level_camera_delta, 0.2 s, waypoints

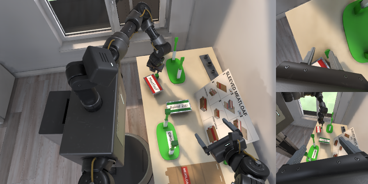R 237 719 234, -25 52 82, 88 -23 41, 110. L 48 1117 813, -5 96 26, 90 16 -40, 46. Camera 1183, -6 87 49, 100 6 0

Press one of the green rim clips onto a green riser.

R500500500 L504500498490518506500
